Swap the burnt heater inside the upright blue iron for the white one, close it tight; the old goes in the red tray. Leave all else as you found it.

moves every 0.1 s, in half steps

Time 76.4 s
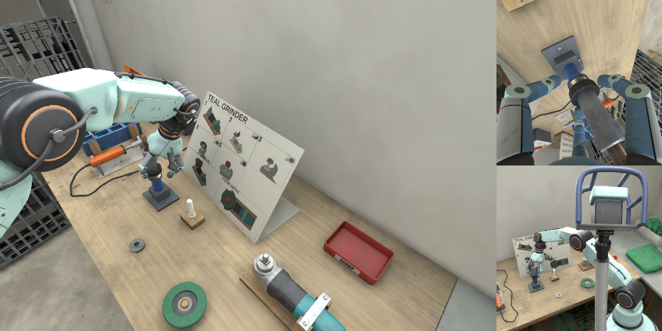C541 R431633400458591508411458516065t500460647i535520647m465520647e428544322

R497498485500586500500
R493498487500590500500
R492500489500590500500
R490500490500592500500
R489500491500588500500
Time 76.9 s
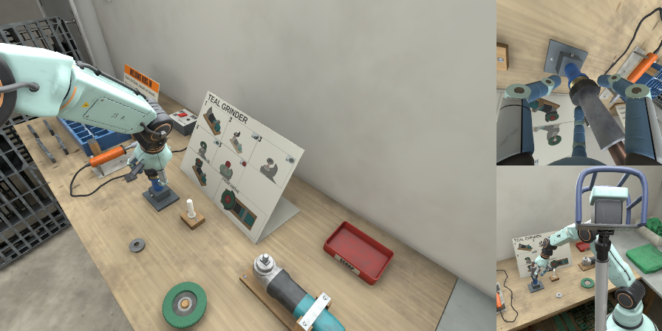C541 R430633398478591536453458577065t500460647i535520647m465520647e423525310

R488500494500580500500
R490500497500574500500
R489500498500566500500
R490500500500558500500
R491500501498554501500
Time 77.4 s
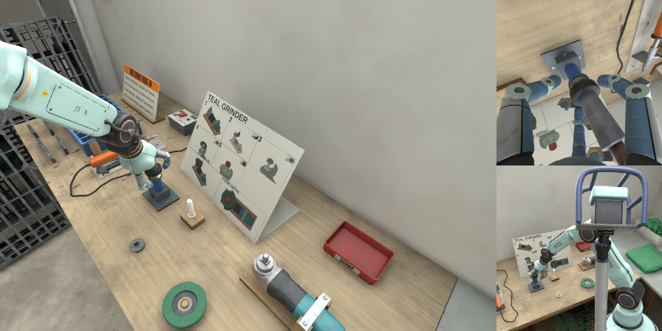C541 R428633397503591542506458590065t500460647i535520647m465520647e415518307

R491500501498556501500
R492500503500558500500
R492502503500560500500
R492500506500564500500
R491500509500576500500
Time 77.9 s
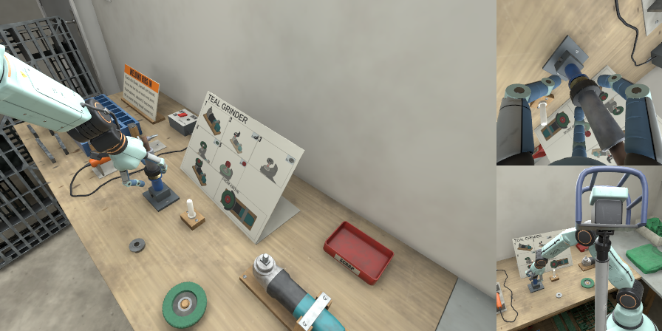C541 R426633398525591534553458574065t500460647i535520647m465520647e409519310

R490500510502588499500
R491500511502590499500
R494500512500590500500
R497500512500592500500
R498502514500592500500
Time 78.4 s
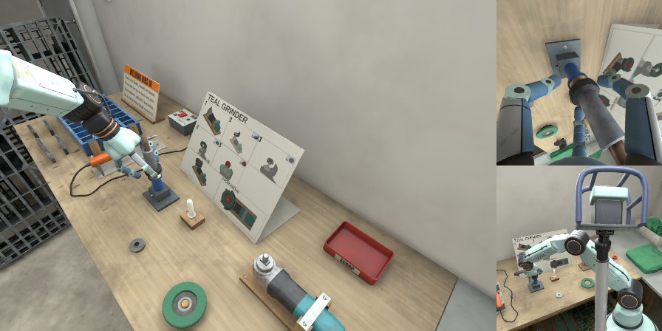C541 R425633400542591504590458509065t500460647i535520647m465520647e402530321

R499502516500590500500
R502502513500586500500t500510500i491495500m508495500
R504500509500576500500t500512500i489494500m511494500
R505500507500564500500t500506500i495497500m506497500
R503500505500544500500t500508497i486493495m513493495
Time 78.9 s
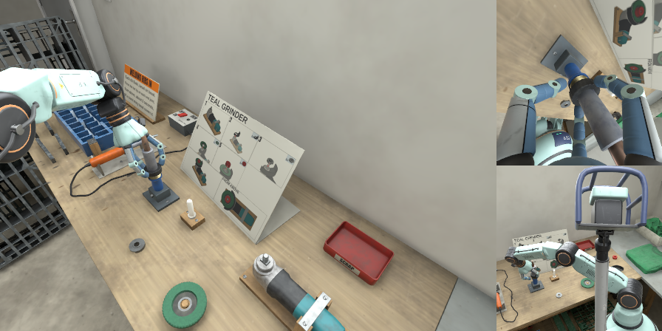C541 R425633402535591476575458449051t500469647i531516647m470517647e401551333

R502500503500526500500t500518492i471486486m527485486
R501500502t500528485i459479474m539478474
R498500501500498500500t500522488
R497500500500486500500t500517491i461483476m537484478
R496498498500472500500t500515492m536487479
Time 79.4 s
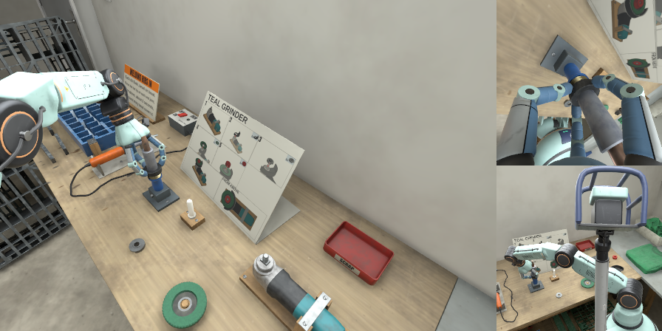C541 R425633402535591476574458448039t500480642i529513646m472510645e402555334

R494496495500452500500i461482476m537487479
R494496492500434500500m537488479
R493496487500418500500
R495496486500408500500
R498494487500406500500m538489479
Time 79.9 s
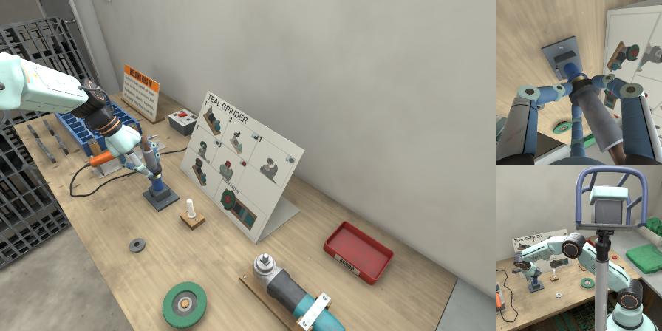C541 R425633400543590503590457506039t500480642i530512646m472511645e401535324

R500494486500410500500
R502494486500410500500
R505494487500408500500m538489479
R506494488500408500500
R507494490500414500500m538490479
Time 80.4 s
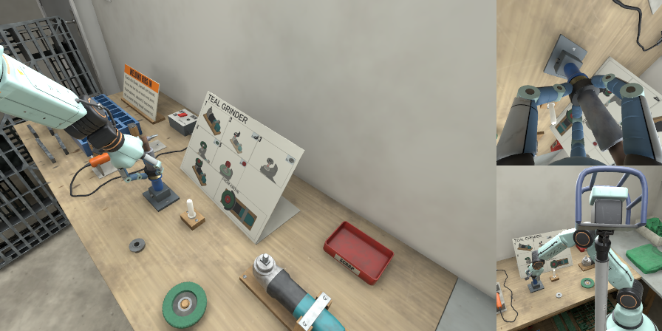C541 R426633398526591533557458571039t500480642i530512646m472512645e407521312

R506494491500426500500
R507494493500434500500t500514493
R505494494499440498500m539489478
R507494495500442497500t500513494i460483476
R507494495502444499500t500512494i461484476m539489478
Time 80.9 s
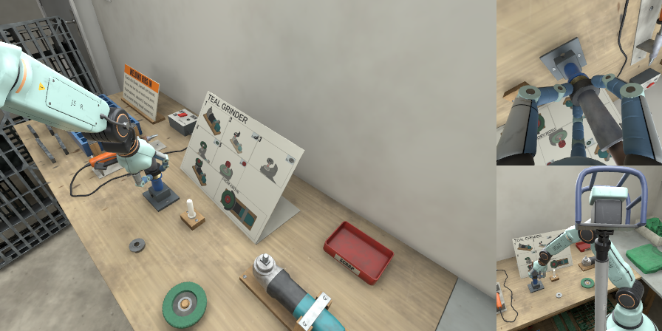C541 R428633398504591542509458590038t500481642i530512646m472513645e414518307

R508494497500442500500
R509494499500436500500t500511495i461484477m538490479
R510494500502428499500t500510495i462485477
R511494502502422499500
R511494502502414499500t500509495i462485478m537491480
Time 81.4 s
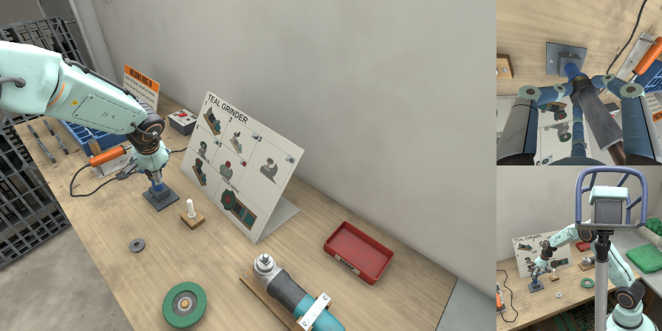C541 R430633398478591535453459578039t500481642i530512646m472513645e421522309

R511494505503408500500
R510494507503408500500t500509496
R509494509502408499500i461485477m538491479
R507494510502408499500t500510495i460485476m539490478
R504494509500414500500m539491478
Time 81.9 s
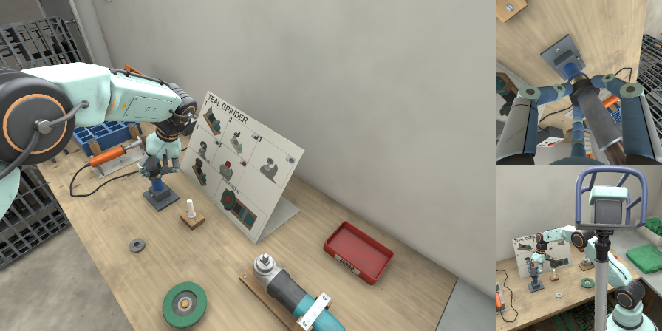C541 R431633400459591507411458517039t500481642i530512646m472513645e428539320

R501494509501422502500
R502496506501438502500t500505498i478491491m520492492
R501494502503458500500t500500501i499500500m500500501
R502494499503478500500t500498500i502501500m498501500
R502496499t500496500i504502500m498503500
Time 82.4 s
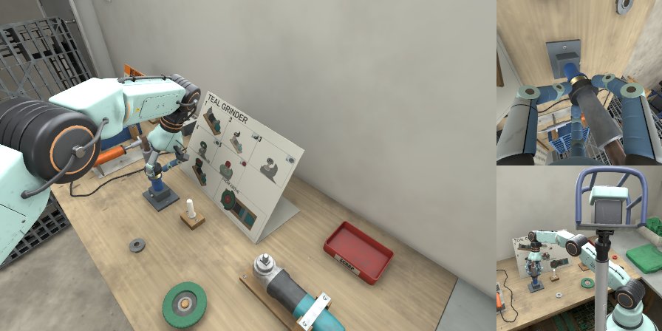C541 R431632401459591491412458480043t500479642i531512646m468512647e428554327

R500498500500498500500t500487501i508506500m495507499
R500500500t500485503i505507500m495508499
Rt500487503i502505500m495508500
Rt500492503i499503501m499503501
R499502498500508500500
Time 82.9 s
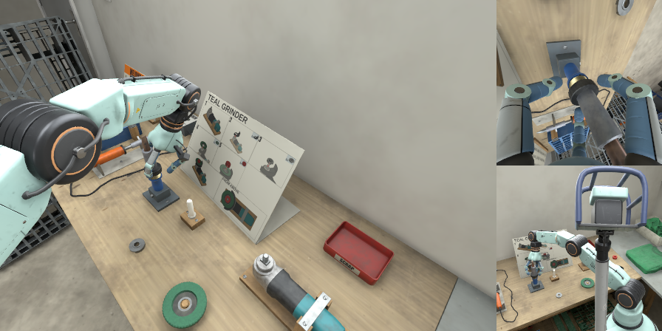C541 R431632401459591491411458480065t500462646i535519646m463521646e428555328

R500504497500520500500t500497501
R501502494500540500500m501499500
R500500490500558500500
R501498487500572500500i500501500m501500500
R498498487500584500500
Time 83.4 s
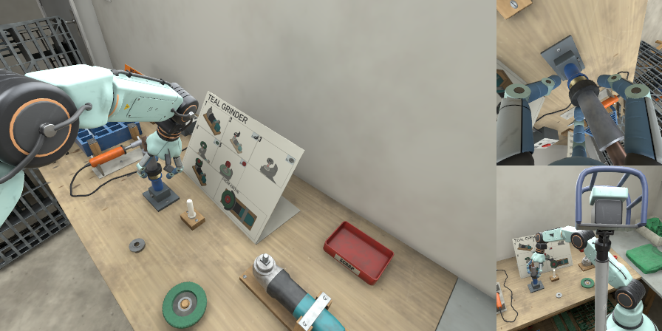C541 R431633400460591511413458525065t500460647i535520647m465520647e428541320

R495500486500588500500
R493500487500590500500
R490500490500590500500
R489500491500588500500
R488498494500584500500
